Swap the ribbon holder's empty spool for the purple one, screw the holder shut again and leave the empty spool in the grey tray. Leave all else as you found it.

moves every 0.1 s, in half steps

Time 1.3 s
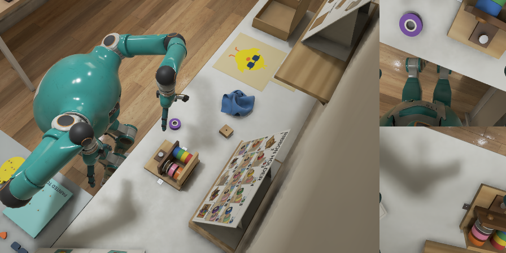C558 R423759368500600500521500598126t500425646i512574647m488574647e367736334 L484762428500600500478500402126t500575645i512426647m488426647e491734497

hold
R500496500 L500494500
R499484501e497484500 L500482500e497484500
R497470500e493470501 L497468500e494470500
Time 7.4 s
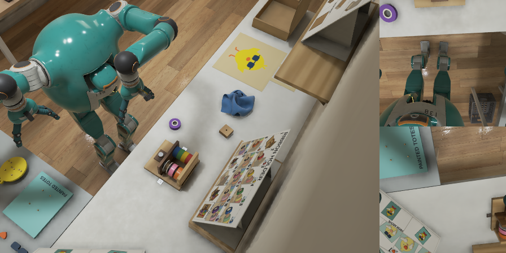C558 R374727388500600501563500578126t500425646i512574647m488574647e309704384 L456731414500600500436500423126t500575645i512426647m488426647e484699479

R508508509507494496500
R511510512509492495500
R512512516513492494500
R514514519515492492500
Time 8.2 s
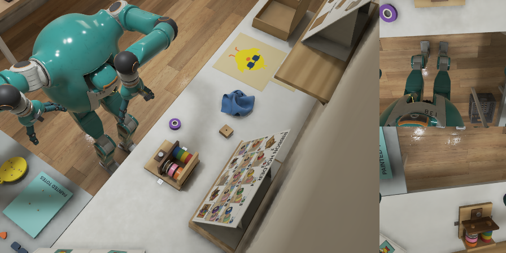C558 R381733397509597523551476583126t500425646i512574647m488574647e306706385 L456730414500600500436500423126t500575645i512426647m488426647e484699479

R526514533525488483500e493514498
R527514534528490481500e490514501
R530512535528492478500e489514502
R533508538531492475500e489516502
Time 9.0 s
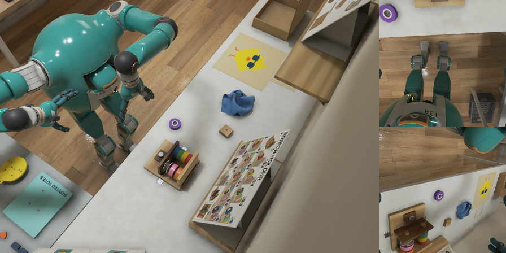C558 R396735414535568564524427564126t500425646i512574647m488574647e303712385 L456731414500600500436500423126t500575645i512426647m488426647e484699479

R546488519533508468500e489524499
R546486510535514467500e490526501
R547486502535518467500e490530501
R549488492535522470500e493532498
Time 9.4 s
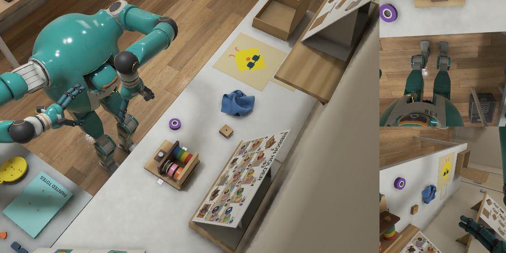C558 R407732417555539574509409541126t500425646i512574647m488574647e301718385 L456731414500600500436500423126t500575645i512426647m488426647e484699479

R551490482534528473500e493534498
R550496472531532475500e496532498
R548506463531536481500e496536498
R547518454531538486500e497536497
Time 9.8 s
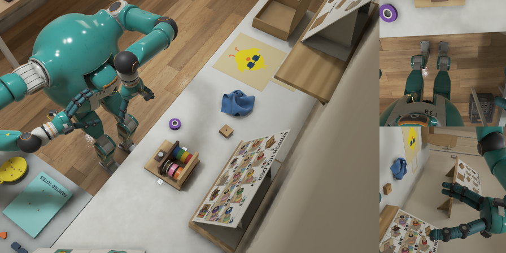C558 R420730409578506562498401513126t500425646i512574647m488574647e300726384 L456730414500600500436500423126t500575645i512426647m488426647e484699479

R546532449529540491500e499536496
R543546446527542498500e499538496
R539560444524544506500e500538494
R535576443519544513500e506540495 Le500500500
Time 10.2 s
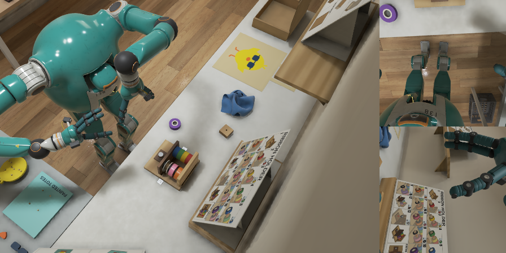C558 R428739398592497539498400496126t500425646i512574647m488574647e301733383 L456731414500600500436500423126t500575645i512426647m488426647e484699479

R534586441512542516500e512540492
R534592436503540521500e521540487
R535588427493538525500
R535574424483532526500e535534480
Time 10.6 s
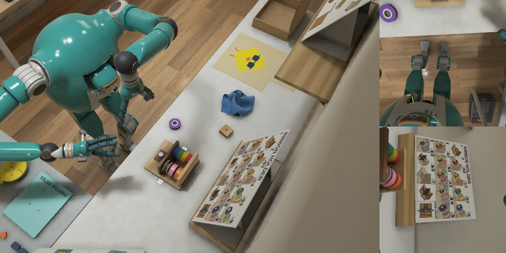C558 R436759383599510509511401492126t500425646i512574647m488574647e305742380 L456730414500600500436500423126t500575645i512426647m488426647e484699479

R536558426476524527500e540526476
R534546433471516528500e543522476
R535538440468510528500e547518475
R535534448470506529500e550514475
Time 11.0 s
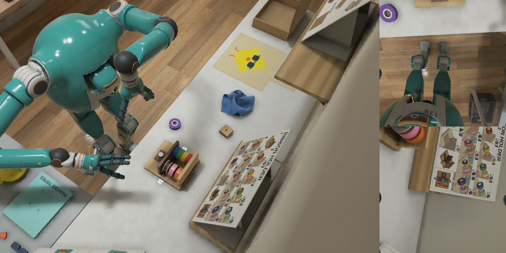C558 R444771368595529492530405510126t500425646i512574647m488574647e314747375 L456730414500600500436500423126t500575645i512426647m488426647e483699479

R533530458471500531500e553510475
R530526468472494532500e553504475
R530528476475490532500e554502477
R527524485476486534500e555496478
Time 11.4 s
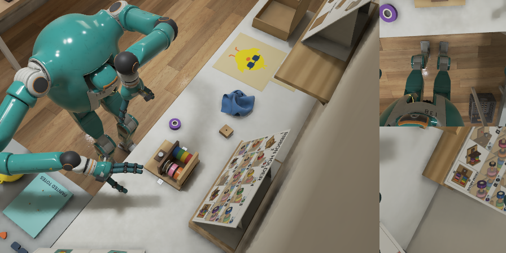C558 R451778361586549488550419530126t500425646i512574647m488574647e326749370 L456731414500600500436500423126t500575645i512426647m488426647e484699479

R522520492476482534500e555492481
R518522500478478535500e555490481
R514516504479474537500
R509516508482472537500
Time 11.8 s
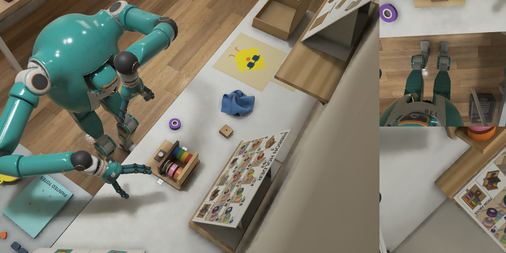C558 R455783360572568491562441552126t500425646i512574647m488574647e338746365 L456731414500600500436500423126t500575645i512426647m488426647e484699479

R506510510483470536500
R502508514483468536500e552476489
R496504514485468534500e549470492
R492500512488468535500e547472493
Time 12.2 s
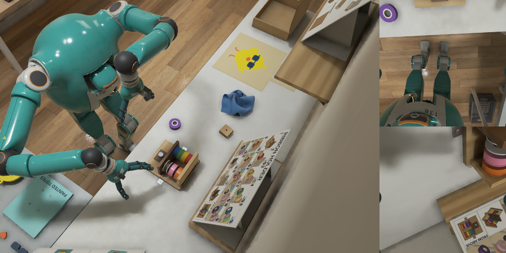C558 R455785363554584496559466573126t500425646i512574647m488574647e349741363 L456730414500600500436500423126t500575645i512426647m488426647e484699479

R489496515489468533500e546474495
R488492513491468532500e543472497
R486486512491468529500e538470498
R484486512492470528500e534472499
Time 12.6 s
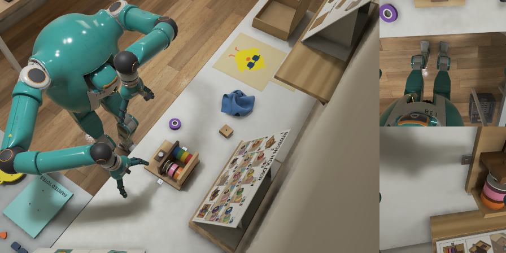C558 R452784366533594499545485588126t500425646i512574647m488574647e358735362 L456730414500600500436500423126t500575645i512426647m488426647e483698479

R482486510494472527500e533476501
R485480508496474522500e528474502
R487480509497476521500e527476503
R485482508496480520500e524478503
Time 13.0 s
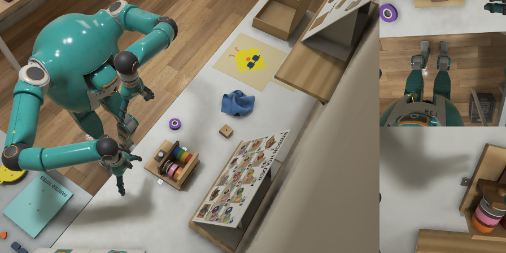C558 R448780368515599501528495596126t500425646i512574647m488574647e364730363 L456731414500600500436500423126t500575645i512426647m488426647e484699479

R487480506496482517500e521478503
R488484505499484514500e518482503
R490486504501486513500e515486502
R491488502501490510500e513488502
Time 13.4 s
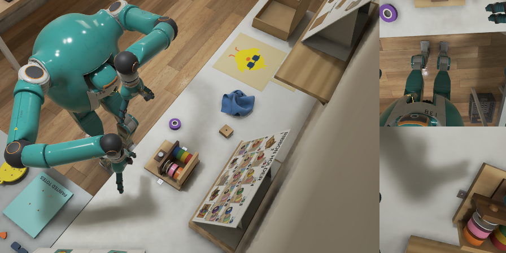C558 R445776369504600500516499599126t500425646i512574647m488574647e368726363 L456730414500600500436500423126t500575645i512426647m488426647e483699479

R494490502499492508500
R497492503498494504500
R498496501
hold
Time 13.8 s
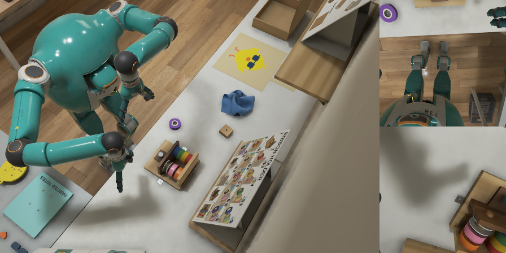C558 R444775370500600500511500599126t500425646i512574647m488574647e369724364 L456730414500600500436500423126t500575645i512426647m488426647e484699479

hold
R500500500500496500500t500501500i500499500m500499500 L502504499t500499500i500501500m500501500
R500500500501484502500t500509500i500491500m500491500 L506522498499502498500t500491500i500509500m500509500e508502506
R500500500501468502500t500512500i500488500m500488500 L511544498497502497500t500488500i500512500m500512500e515500514
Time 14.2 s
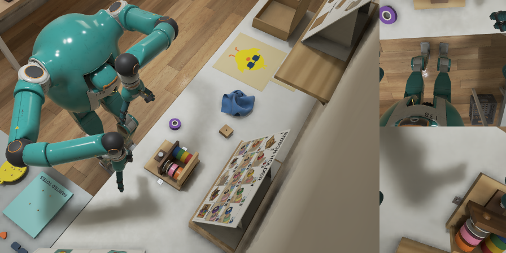C558 R444775370500600500503500600121t500430646i512569647m488569647e369725364 L457734413500600499436500423122t500570646i512431647m488431647e484699479

R502500499500456500500t500511500i500489500m500489500 L520568496496504495500t500489500i500511500m500511500e521504518
R502498499500450500500t500508499i500490499m500490499 L525588492495506494500t500491500i500511500m500511500e524520516
R500502500500448500500t500507500i500489500m500489500 L527600492495506494500t500493500i500511500m500511500
R500498500500448500500t500506500i500489500m500489500 L527598492492506494500t500494500i500511500m500511500
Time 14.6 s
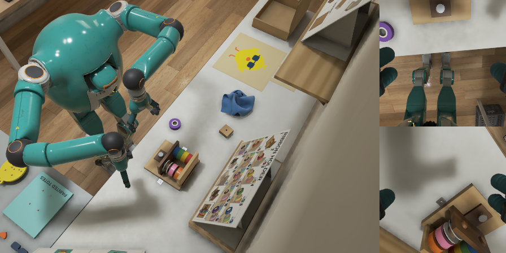C558 R444775369500600500465500594097t500441646i512555647m488555647e370725364 L462753411505600495433500426097t500559646i512445647m488445647e489703482

R500502500500448500500t500506500i500488500m500488500 L527602492493506492500t500494500i500511500m500511500
R500500500500448500500t500507500i500489500m500489500 L527600492493506492500t500494500i500511500m500511500
R500500500500448500500t500507500i500489500m500489500 L526600490495506494500t500493500i500511500m500511500
R500500500500450500500t500508500i500488500m500488500 L528600489495506494500t500492500i500511500m500511500
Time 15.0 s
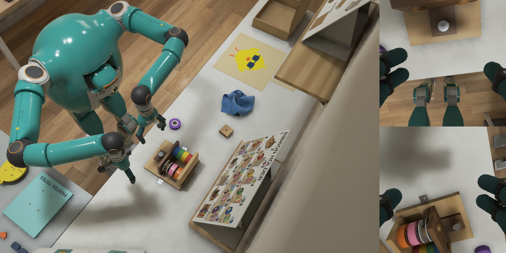C558 R444775369500600500432500573076t500449646i512542647m488542647e370726364 L469775409510599491430500429077t500551646i512457647m488457647e494715483

R500500500501454502500t500509500i500488500m500488500e500494500 L528598483493506495500t500491500i500512500m500512500
R500500500501462502500t500509500i500488500m500488500 L526596478495504497500t500491500i500512500m500512500
R500500500500478500500t500509500i500489500m500489500 L521588476t500491500i500511500m500511500
Rt500509500i500495500m500495500 L516576478499500498500t500491500i500506500m500506500
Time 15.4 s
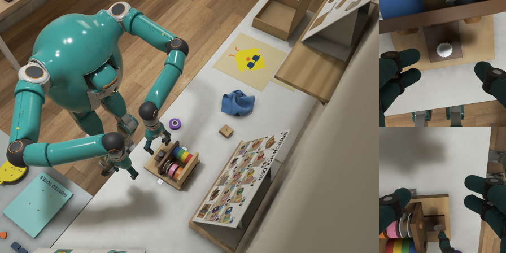C558 R444775370500600501417499555053t500459646i512529647m488529647e370725364 L474796404511599488428500431054t500541646i512470647m488470647e494727481

Rt500512500i500496500m500496500 L508562488t500489500i500504500m500504500
Rt500512500 L502550496t500488500
Rt500504499i500495499m500495499 L500526500t500491498i500508498m500508498
Rt500514496i500487497m500487497 Lt500497500i500501500m500501500
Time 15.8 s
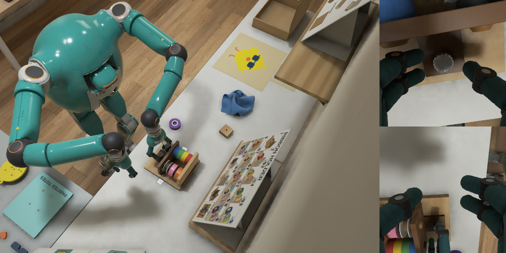C558 R444775370500600501417499556038t500470645i512525646m488525647e370725364 L475804403512599488428500431037t500529645i512475646m488475646e493733480

Rt500504499i500497499m500497499 L500500500t500498500
Rt500514497i500492498m500492498
Rt500497502i500507502m500507502 L500502500t500499500i500498500m500498500
L499512498
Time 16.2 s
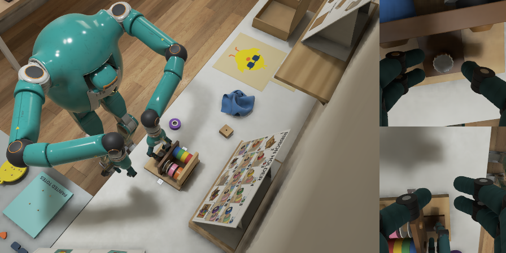C558 R444775369500600501417499556026t500478644i512521646m488521646e370725364 L475805403512598487428500431038t500528646i512473647m488473647e493733480

L497522500
Ri500503500m500503500 L496526501500498500500
L497522500t500495500i500504500m500504500
L499512498t500488500i500512500m500512500
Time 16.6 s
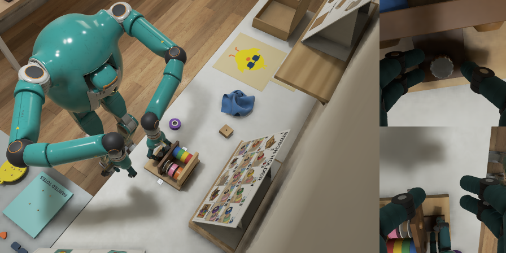C558 R444775369500600501417499556035t500473646i512526647m488526647e370725364 L474810403512599488429500430035t500526646i512474647m488474647e492736479

L500504500t500488500i500512500m500512500
Lt500489500i500512500m500512500
Lt500491497i500507498m500507498
Lt500478489i500515493m500515493
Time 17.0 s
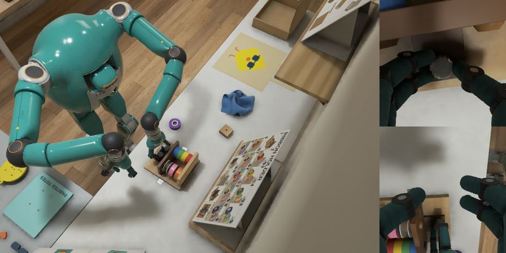C558 R444775369500600501417500556035t500473646i512526646m488526646e370725364 L474810403512598487429500430017t500518646i512484647m488484647e492736479

L500500500500496500500t500467479i500524487m500524487
L500500500502476499500t500469482i500522489m500522489
L500498500502452499500t500468480i500524488m500524488
L500498500500442500500t500468480m500525488
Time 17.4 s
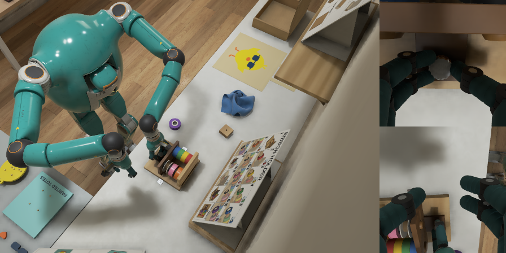C558 R444775369500600501417499556035t500473646i512526646m488526646e370725364 L474810403515599491447500415014t500516645i512485646m488485646e490736478

L500498500499440498500i500525488
L500496500499438498500
L500496500500442500500
L500498500500464500500
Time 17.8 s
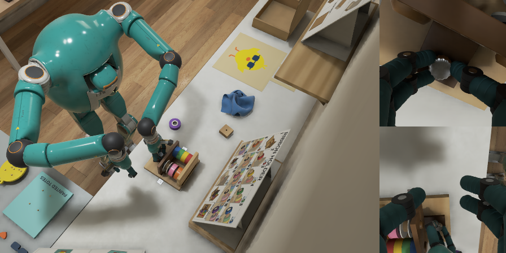C558 R444775369500600501417499556035t500473646i512526646m488526646e370725364 L474810402517599498486500401014t500515645i512485646m488485646e487737474

hold
hold
L500496503t500475486i500519491m500519491
Lt500491497i500507498m500507498
L501496504500504500500t500501500i500499500m500499500
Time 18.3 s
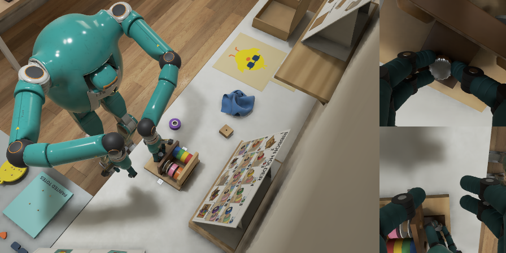C558 R444775369500600501417499556035t500473646i512526646m488526646e370725364 L474810403517598498488500401015t500517645i512485646m488484646e487737474

L502496506502508499500t500502500i500498500m500498500
L506498513503514497500t500502499i500496500m500496500
L510498518503524497500t500502499i500495500m500495500
L514498522505532496500t500509499i500487500m500488500
